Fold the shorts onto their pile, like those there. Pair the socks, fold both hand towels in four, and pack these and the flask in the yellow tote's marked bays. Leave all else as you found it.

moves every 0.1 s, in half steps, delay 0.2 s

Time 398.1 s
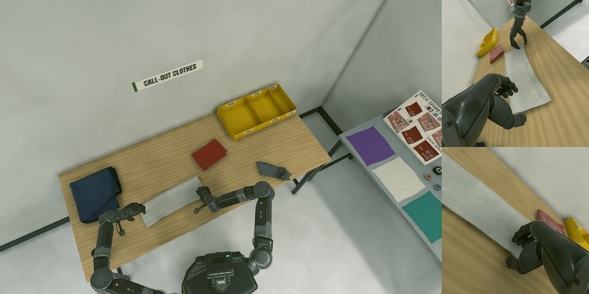C562 R485932386495599510450489586036t515521624i521572625m504573625r487573622l472575609e571850368 L395910350507600505421509440054t515487624i521419625m504419625r488419622l472416609e383849261

hold
hold
R502506501t500501500r500496500l500496500
R502506501502500501500t500510498i500495499m500498499r500494500l500494500
R501506503503500502500t502522495i500489498m500494499
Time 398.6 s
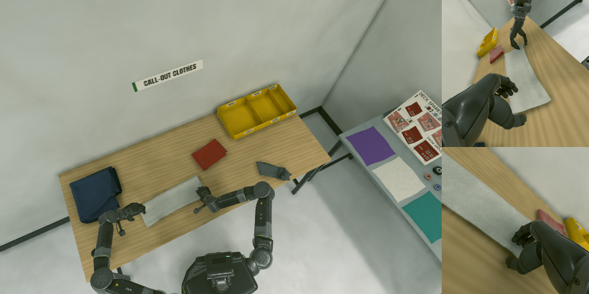C562 R485932386495599510450489586036t515521624i521572625m504572625r487573622l472575609e571850368 L395910350507600505421509440054t515487624i521419625m504419625r488419622l472416609e383849262

R501504503503500502500t502526493i500487497m500493498
R502502501503500502500t503527489i499484495m500491498r500497500l500497500
R501502498503500502500t502517492i499487496m500492498r500496500l500496500
R503502499505500503500t501510496i499489497m500494499r500496500l500495500
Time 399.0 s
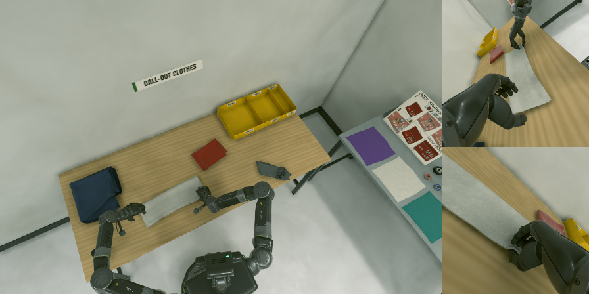C562 R485932387493599512450487585005t517544619i521562623m504566623r487567622l472569609e571851368 L395910350507600505421509440054t515487624i521419625m504419625r488419622l472416609e383849262

R502502501t501509497m500495500r500496500l500496500
R502502501503500502500i500489497m500495499r500497500l500496500
R502502501505500503500t501508497i500489497m500495499r500497500l500497500
R502502501507500504500t501507498i500490497r500497500l500497500
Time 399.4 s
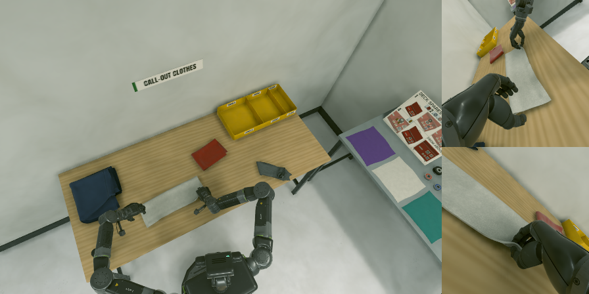C562 R484932387491599515450483585000t517546618i520561624m504562623r487561622l472563609e571853367 L395910350507600505421509440054t515487624i521419625m504419625r488419622l472416609e383849261

R502502501505500503500t500505499i500491498m500496500
R502502501503500502500t500503500i500493498r500498500l500498500
Rt499500501i500494499m501498500r500498500l500498500
Rt499498501i500496499r500498500l500498500
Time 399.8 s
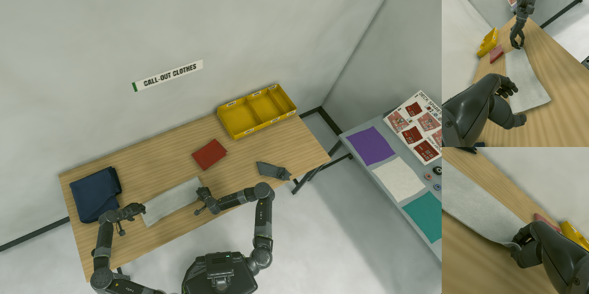C562 R484932388489598519450478584000t517544620i521560624m504560624r487558622l472560609e572854367 L395910350507600505421509440054t515487624i521419625m504419625r488419622l472416609e383849262

Rt499496502i500497500m500499500
Rt499495502i500498500l500499500
Rt499496502i500499500m500500501r500499500
Rt499497501r500498500l500499500
Rt499498501l500499500
Rl500499500
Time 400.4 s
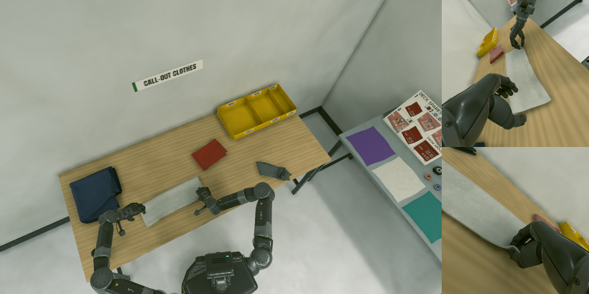C562 R484932388488597519450478584007t516537624i521558625m504559625r487555622l472557609e572854367 L395910350507600505421509440054t515487624i521419625m504419625r488419622l472416609e383849262

Rt499499500l500499500
R504504498503500499500
R503504502506500502500t500498500i500501500r500502500l500502500
R503504502508500506500t500498501l500503500
R503504502508502506500t501507498i500497499m500499500r500499500l501500500e500508500
Rt502519493i500491497m500496498r500499500l500499500
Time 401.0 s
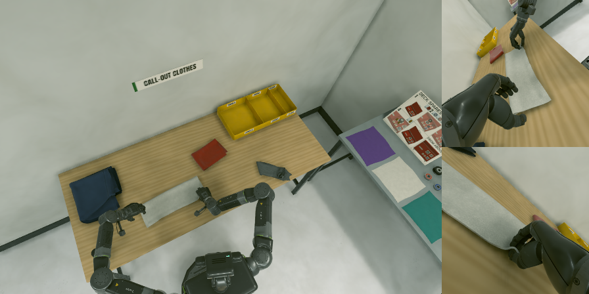C562 R483932388487596523451473583008t515536623i521558625m504559625r487556622l472558609e572856367 L395910350507600505421509440054t515487624i521419625m504419625r488419622l472416609e383849262

R502504501502500501500t503528487i499485495m500493497l500498500
Rt503524489i499487495
Rt502522490r500499500
Rt504529484i499482492m501491496l500499500
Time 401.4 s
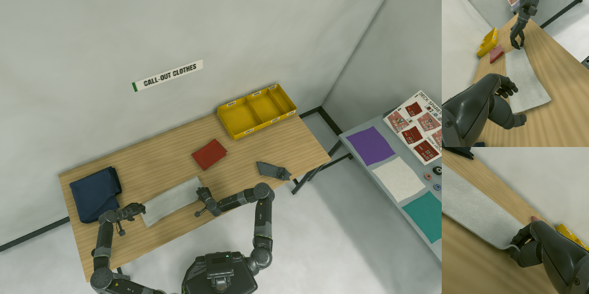C562 R483932388485596525451471582000t516542622i521557625m504558624r487554622l473556609e572856367 L395910350507600505421509440054t515487624i521419625m504419625r488419622l472416609e383849262

Rt504531482i499481491m501490496r500498500l500498500
Rt504532482i499480491m501489496
R503502499500500500500
hold
Rt504532481i498479491m500488495r500499500l500499500
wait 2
Rr500499500l500499500
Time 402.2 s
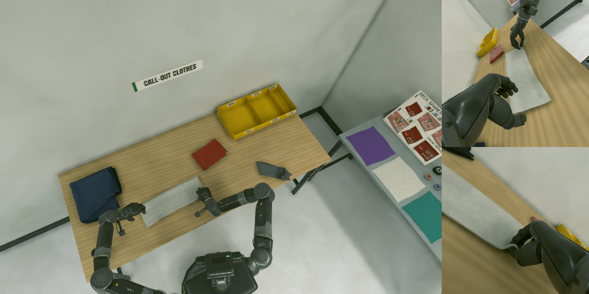C562 R483932389485595526451470582000t517544622i524556625m504556624r487551622l473554609e572856367 L395910350507600505421509440054t515487624i521419625m504419625r488419622l472416609e383849262

Rt503531482
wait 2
R503494499498500499500i495479490m501489495l500499500
R502484501497500498500
R500474507495500497500
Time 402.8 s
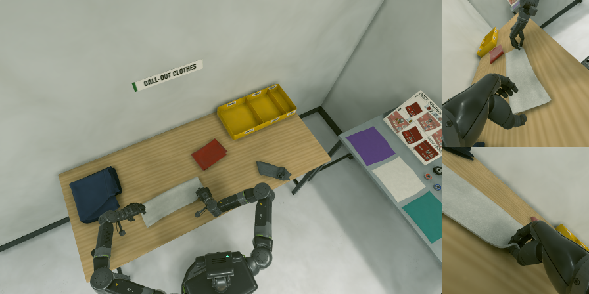C562 R483931389485596525451471582000t517545622i523557625m504555624r487550621l473553609e572856367 L395910350507600505421509440054t515487624i521419625m504419625r488419622l472416609e383849262

R498466511495500497500i500477490
R494464516495500497500m501490496
R491468521492500497500
R486472532492500497500t505531481e487470501
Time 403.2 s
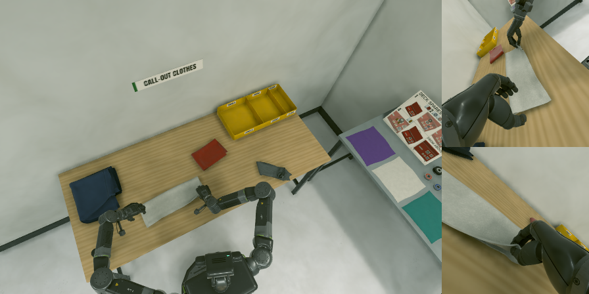C562 R483926391488597522451475583000t516545622i521557626m503555625r487550621l473552609e572851367 L395910350507600505421509440054t515487624i521419625m504419625r488419622l472416609e383849261

R482476541493500496500r500499500e477470502
R482480546492498494500m502490495e473472501
R485484541492498494500
R494490527495498497500
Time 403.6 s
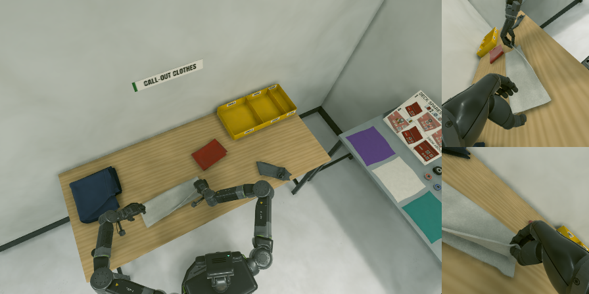C562 R479921400491599515449483584000t516545622i522557626m504555625r487550622l473552609e568845368 L395910350507600505421509440054t515487624i521419625m504419625r488419622l472416609e383849261

R504500512497498498500
R517516497498498499500
R523530484500496500500
R523532479
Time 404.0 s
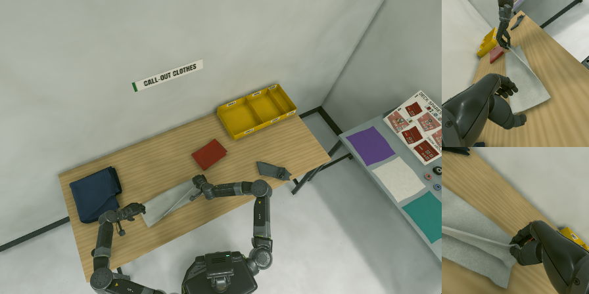C562 R480923402493599512447486584000t516545622i522556626m505555625r487549621l473552609e568844368 L395910350507600505421509440054t515487624i521419625m504419625r488419622l472416609e383849261

R519526482499498502500
R514518483499498502500
R510512485500498500500
hold
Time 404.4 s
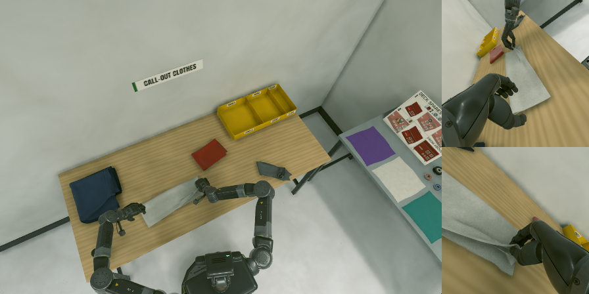C562 R483928398492599512446486583000t516545622i522556626m505555625r487549621l473552609e571848367 L395910350507600505421509440054t515487624i521419625m504419625r488419622l472416609e383849261

R504500498
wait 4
R503498499
hold
hold
hold
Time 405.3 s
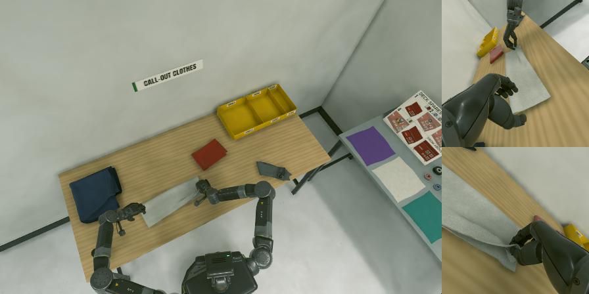C562 R483929397492599512446486583000t516545622i522556626m505555625r487549621l473552609e572849367 L395910350507600505421509440054t515487624i521419625m504419625r488419622l472416609e383849261

R503500495497500498500
R506500492493500496500
R506498492492502494500
R506498492492502494500e490484501
R506500492492502494500
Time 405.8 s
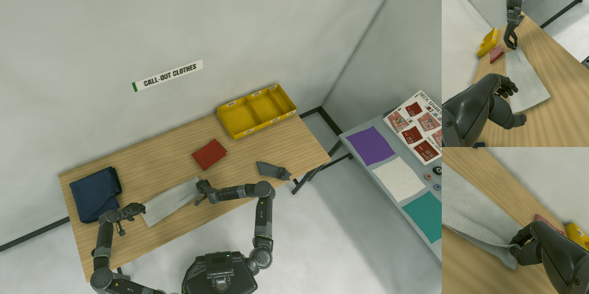C562 R484929396495600507446491584000t516545622i522556626m505555625r487549621l473552609e571848367 L395910350507600505421509440054t515487624i521419625m504419625r488419622l472416609e383849261

R506500492493500496500
R503500495495500497500
hold
hold
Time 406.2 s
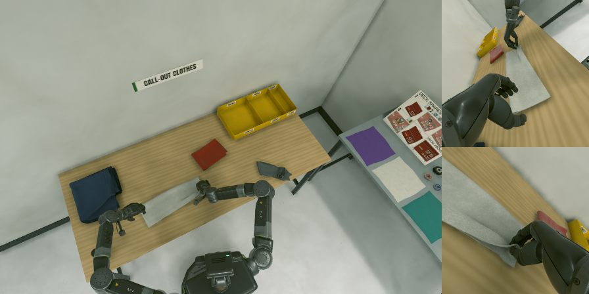C562 R485929395498600503446496584000t516545622i522556626m505555625r487549621l473552609e570845367 L395910350507600505421509440054t515487624i521419625m504419625r488419622l472416609e383849261

hold
Rt504529484i498479491m500491496r500501500
Rt501515493i498487495m500495498r500504500l500503500
Rt500496501i500499499m500502500r500509500l500507500
Rt500490502i501502499m500505500r500509500l500506500
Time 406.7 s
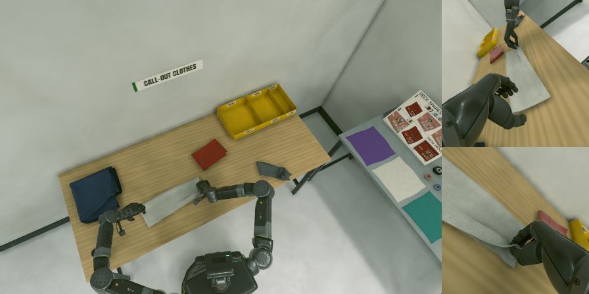C562 R485929395498600503446497584000t515545622i520557626m504554625r487551621l473553609e570845367 L395910350507600505421509440054t515487624i521419625m504419625r488419622l472416609e383849261

Rt499489502i500502499l500506500
Rt500490502m500504501
R502498497t500494501i500503501m500503501r500503500l500505500
Rt500498500
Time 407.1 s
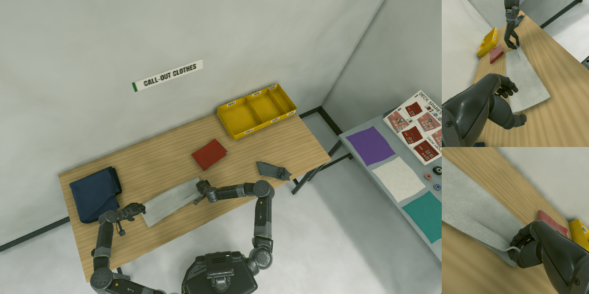C562 R485929395498600503446497584010t515534624i521559625m504559625r487560621l473560609e570845367 L395910350507600505421509440054t515487624i521419625m504419625r488419622l472416609e383849261

R505498496t500498500i500504500m500503500r500504500l500505500
R506496494t500498500
R504496493t500496500i500504500m500504500r500504500l500504500
R503496495i500503500
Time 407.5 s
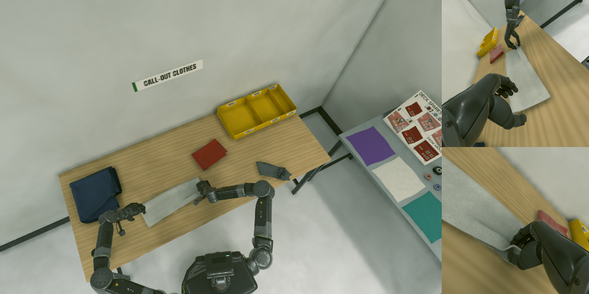C562 R486929394498600503446497584018t515530624i521563625m504563625r487564621l473566609e570845367 L395910350507600505421509440054t515487624i521419625m504419625r488419622l472416609e383849261

R503498495t500496500i500504500m500504500r500504500l500504500
R503498495t500497500m500503500r500503500
R503498495t500496500i500504500m500504500r500504500l499504500
R503498495t500496500i500504500m500504500r500503500
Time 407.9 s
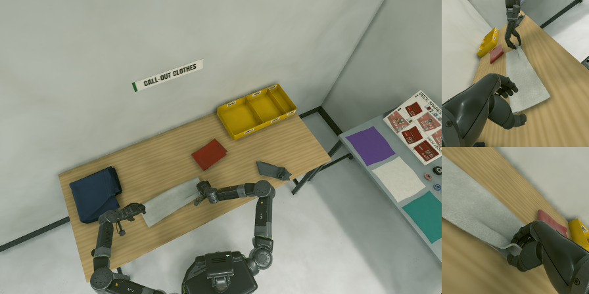C562 R486929393498600503446497584027t515526624i521568625m504568625r487569621l473571609e571845367 L395910350507600505421509440054t515487624i521419625m504419625r488419622l472416609e383849261

R503498495t500496500i500504500m500504500r500504500l500504500
R504498493t500496500i500503500m500503500r500503500
R507496493t500496500i500503500m500503500r500503500l500504500
R508496491r500502500l500502500
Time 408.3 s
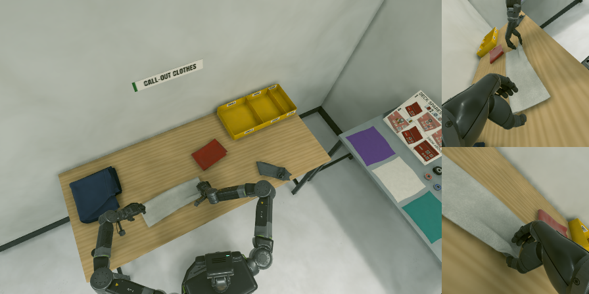C562 R486929392498600503446497584036t515522624i521572625m504572625r487573621l473575609e572845367 L395910350507600505421509440054t515487624i521419625m504419625r488419622l472416609e383849261

hold
R503498495
hold
hold
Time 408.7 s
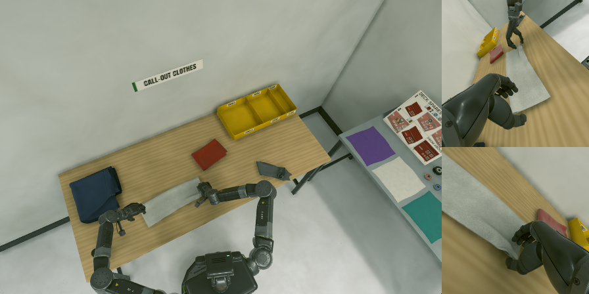C562 R487929391498600503446497584040t514519624i521574625m504574626r487575621l473577609e572845367 L395910350507600505421509440054t515487624i521419625m504419625r488419622l472416609e383849261

hold
R503486499i500501500m500501500r500501500l500501500
R502474497t501498500i500502500m500502500r500502500l500502500
R502464497501500503500i500502500e505474496
R504458498e511472495
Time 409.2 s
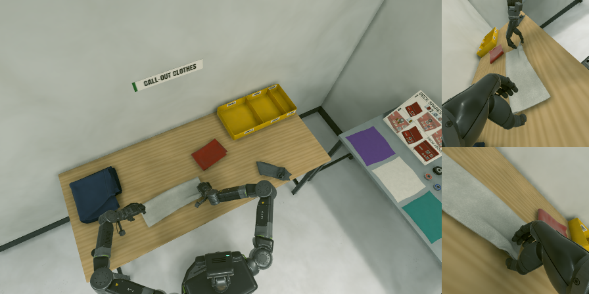C562 R487927391498600503446497584041t515519624i521575625m504575626r487575621l473577609e573844367 L395910350507600505421509440054t515487624i521419625m504419625r488419622l472416609e383849261

R509452501498500506500e522478493
R515452503497502512500e540488490
R521450509497502515500e549488487
R528452512496502514500e549486484
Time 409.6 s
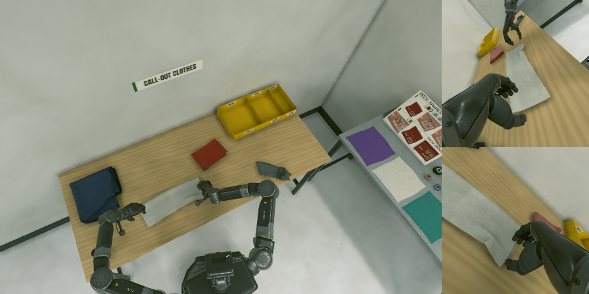C562 R488917391493600502447494585044t515517624i521576625m504576626r487576621l473578609e578839365 L395910350507600505421509440054t515487624i521419625m504419625r488419622l472416609e383849261

R535450516496500514500
R541456518496500514500
R543462519497502512500
R542466520497502512500
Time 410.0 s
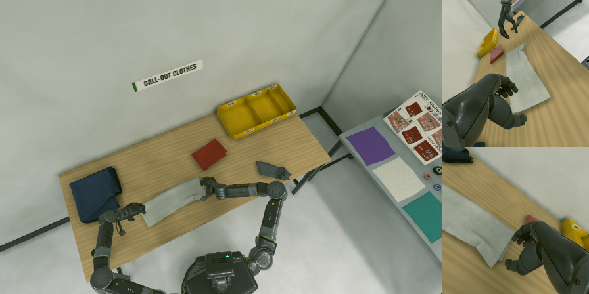C562 R494909394484599500448492585044t515517624i521576625m504576626r487576621l473578609e590837361 L395910350507600505421509440054t515487624i521419625m504419625r488419622l472416609e383848262

R537472517498500511500
R530480513500500507500
R516488506
R504494501499500502500
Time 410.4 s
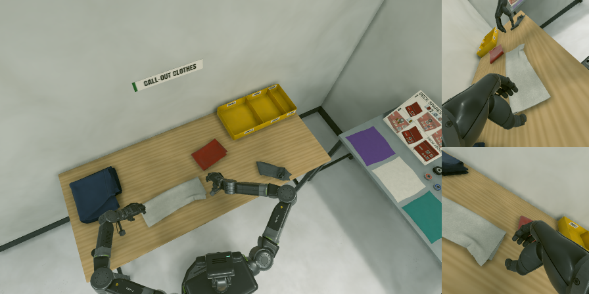C562 R502902398476597498449490586044t515517624i521576625m504576626r487576621l473578609e600837357 L395910350507600505421509440054t515487624i521419625m504419625r488419622l472416609e383848262

hold
hold
hold
hold
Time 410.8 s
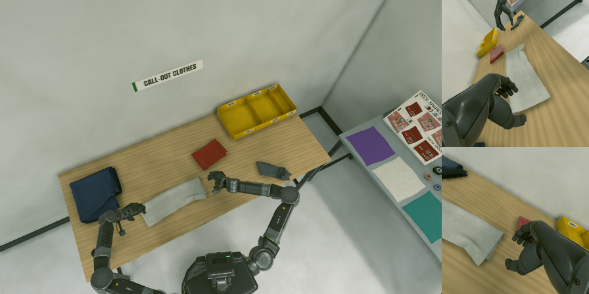C562 R503901398475597497450489586044t515517624i521576625m504576626r487576621l473578609e601837357 L395910350507600505421509440054t515487624i521419625m504419625r488419622l472416609e383848262

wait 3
Re503506499 L504504505500502500500
L509510511500504500500
R501500498 L516520520500506500500
L518524527500506500500
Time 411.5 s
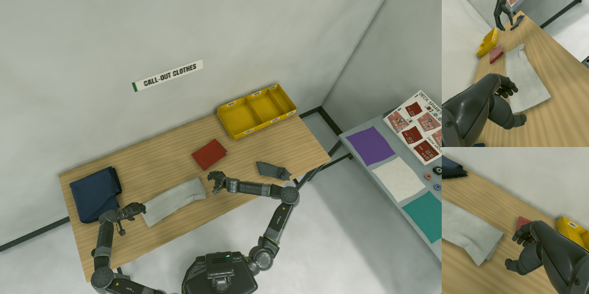C562 R503902398475597497449490586044t515517624i521576625m504576626r487576621l473578609e601838357 L396912351507600505420509441054t515487624i521419625m504419625r488419622l472416609e383850263

L518536524499506502500
L514536522500508500500
L512536515500508500500
L508538510500506500500
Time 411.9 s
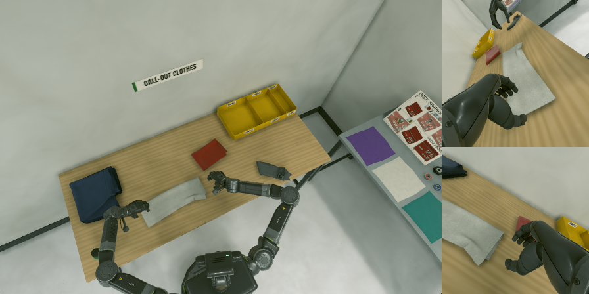C562 R503902398475597497450489586044t515517624i521576625m504576626r487576621l473578609e601838357 L400920357508600504417509446054t515487624i521419625m504419625r488419622l472416609e386854271

L504538505502504501500
L503538499502504501500e509516516
L501530498
L501520498
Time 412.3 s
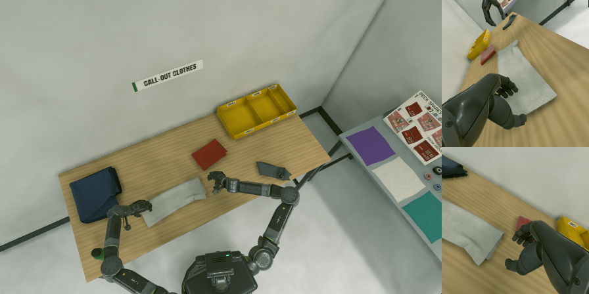C562 R503902398475597497449489586044t515517624i521576625m504576626r487576621l473578609e601838357 L400927358507600504415508448054t515487624i521419625m504419625r488419622l472416609e388859275

L501510498
hold
hold
L499498497
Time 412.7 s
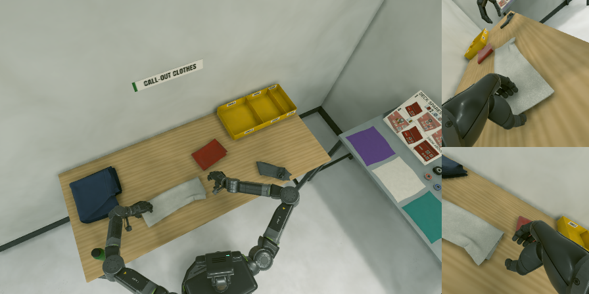C562 R503902398475597497450489586044t515517624i521576625m504576626r487576621l473578609e601838357 L400930359507600504415508448054t515487624i521419625m504419625r488419622l472416609e389860275

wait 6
L498502499
L498506499
L501508498
L501508498
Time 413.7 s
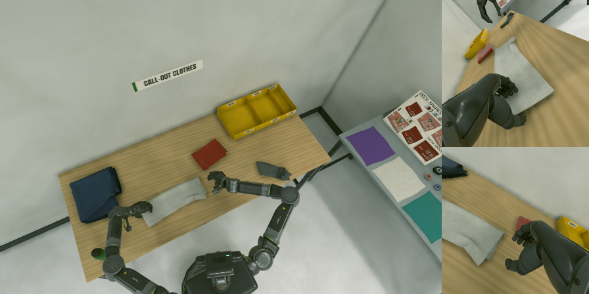C562 R503902398475597497449489586044t515517624i521576625m504576626r487576621l473578609e601838357 L400931359507600504415508448054t515487624i521419625m504419625r488419622l472416609e389861276

L501508498
hold
hold
L501508498t500497500i500501500m500501500r500505500l500505500
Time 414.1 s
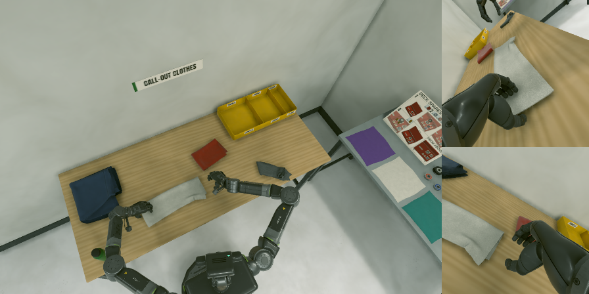C562 R503902398475597497449489586044t515517624i521576625m504576626r487576621l473578609e601838357 L400931359507600504415508448054t515488624i521419625m504419625r488419622l472416609e389861276

L504508498t500490500i500505500m500503500r500506500l500506500
L506508499t501477497i499511499m500506499
L506508499499500497500t502472494i499514498m500507498l500503500
L506506499t503466488i499520495m500512497r500505500l500505500
L504504498501500498500t502481493i500516497m500511499r500507500l500507500
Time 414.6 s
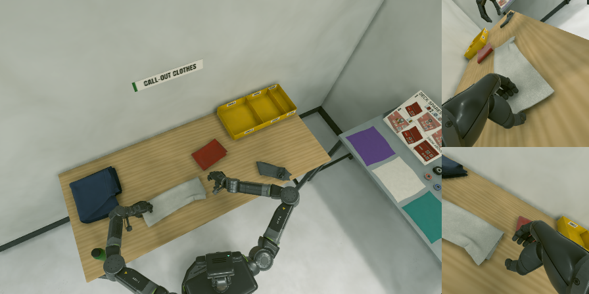C562 R503902398475597497449489586044t515517624i521576625m504576626r487576621l473578609e601838357 L401932359507600504415509448035t516474623i521425625m504423625r488424622l472422609e389862276

L502504497501500498500t500496500i500508499m500507500r500507500l500507500
L501504498502500497500t499504503i500505500m500504501r500505500l500506500
L503504499t499507503i500502500m500501501r500502500l500502500
L503504499501500498500t498513504i500498501m500499501r500499500l500499500
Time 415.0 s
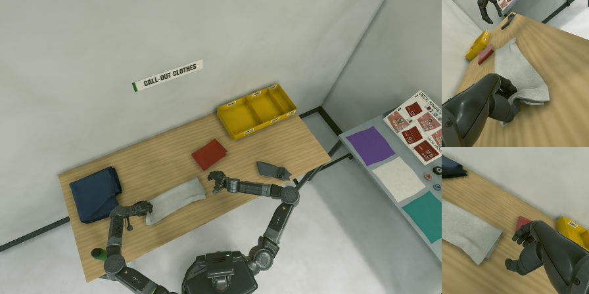C562 R503902398475597497450489586044t515517624i521576625m504576626r487576621l473578609e601838357 L402932360510599506415512448008t517457619i521436624m504433623r488433622l472431609e389863276

L503504499502500497500t498516505i500494502m500497502r500497500l500497500
L504504498i501496502m500499502r500499500l500499500e499518497
L506504499501500496500t500505502i501496502m500499502
L504506498501500496500t500502501i500501501m500501501r500503500l500503500
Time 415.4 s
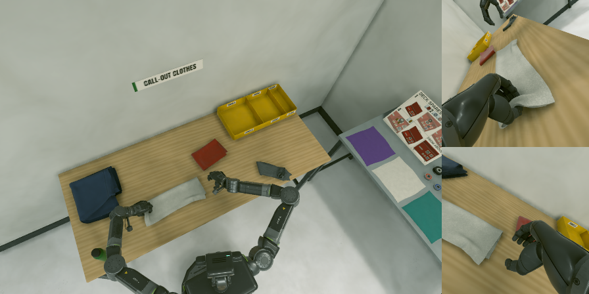C562 R503902398475597497449489586044t515517624i521576625m504576626r487576621l473578609e601838357 L402931360512599508415514449022t515471624i521433625m504433625r488432622l472429609e389864276

L506506499503500495500t500495499i500503499m500501500r500507500l500507500
L506508499503500495500t501488497i500507498m500503499
Ll501505500
R501498498 Lt500496500i500502500m500501500r500502500
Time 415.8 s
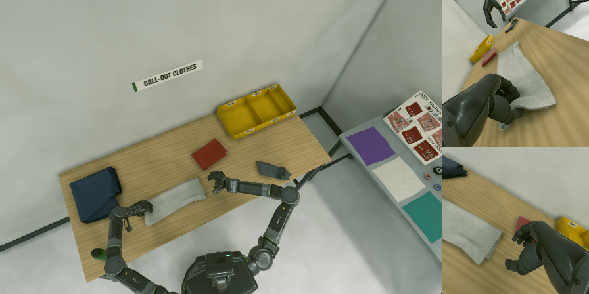C562 R503902398475597497449489586044t515517624i521576625m504576626r487576621l473578609e601838357 L403932361515598509416518449016t515467623i521436625m504435625r488438622l472436609e389866275

Lt500501501
Lt500502501r500501500l500501500
Lt500501500r500502500l500502500
L504504498502500497500t500498499i500502499m500501500e501516498
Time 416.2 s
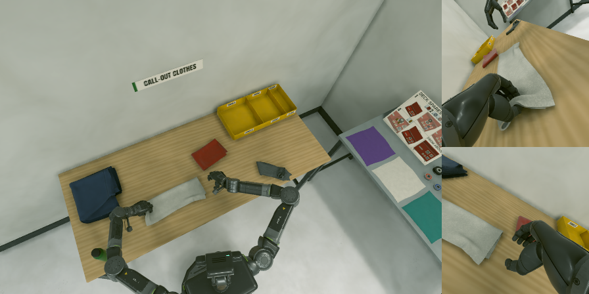C562 R503902398475597497450489586044t515517624i521576625m504576626r487576621l473578609e601838357 L403932361516598510416519449012t516464623i521438625m504437624r488440622l473438609e389866275

L506504499504500493500t500495498i500504499m500502500e502522497
L504504498504500493500t501484495i499508498m500504499e502520501
L504504498503502492500t503474488i499514495m500507498
L506504499502502494500t504469484i499517493m501509497r500501500
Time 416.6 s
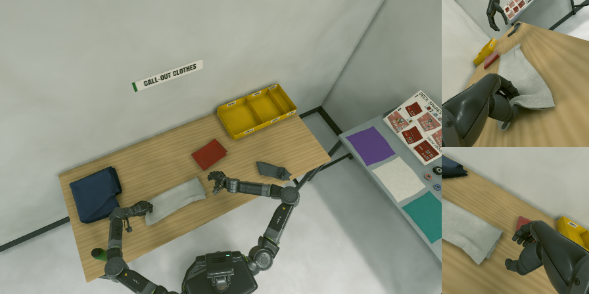C562 R503902398475597497449489586044t515517624i521576625m504576626r487576621l473578609e601838357 L404932361520597512417523449007t516462622i521440624m504438624r488441622l473440609e390869274

L504502501503500495500t504470484i499518493l500501500
L503502499503500495500t504470484m501509497r500501500
L501502498503500495500t504470483i499519492m500510496r500502500l500502500
Lt504470483i500520492l500502500
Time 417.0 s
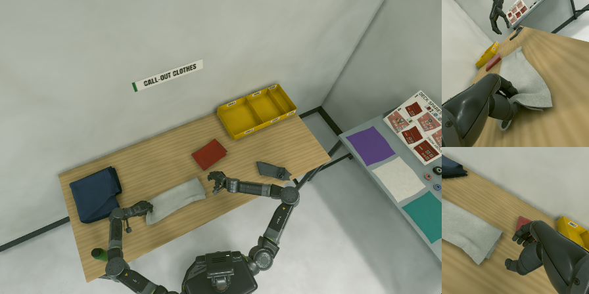C562 R503902398475597497449489586044t515517624i521576625m504576626r487576621l473578609e601838357 L404932361524596514418528450003t516458622i520440625m505439624r488442622l473440609e390871275

Lt505470483r500502500l500502500
L502502497i501521492m501511496
hold
Lt504469482r500501500l500501500
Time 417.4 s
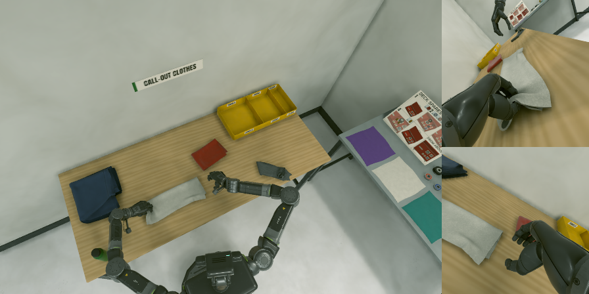C562 R503902398475597497450489586044t515517624i521576625m504576626r487576621l473578609e601838357 L405932362525596515418529450003t516458622i521441625m505440625r488444622l473443609e390872274

Li498521491m500511496r500502500
Lt504468482l500501500
hold
hold
hold
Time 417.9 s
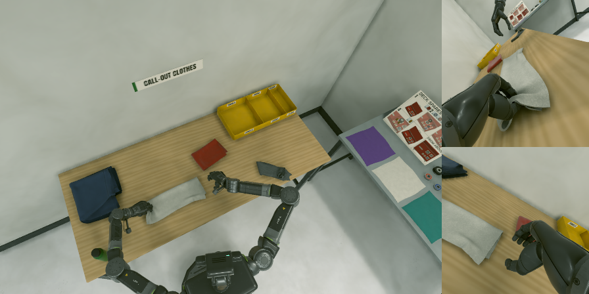C562 R503902398475597497450489586044t515517624i521576625m504576626r487576621l473578609e601838357 L405932361525596515418529451002t514458622i516441625m504441625r488445622l473444609e390872274

L501494498
L503482499498500503500
L506470502497500505500
L508460503497500505500m501511495
L509452504496500507500
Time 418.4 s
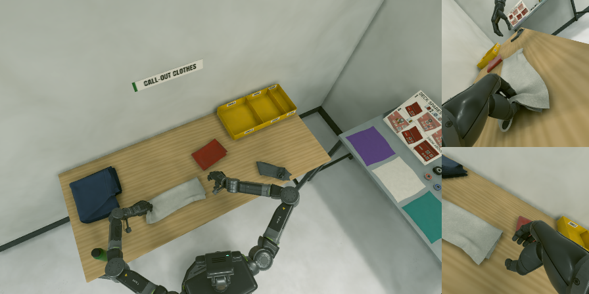C562 R503902398475597497449489586044t515517624i521576625m504576626r487576621l473578609e601838357 L405929362523596514418527450002t514458622i516441625m504441625r488446622l473444609e389870274

L513448506493500510500
L518446509492500512500
L521450509491500513500
L524450511493498514500
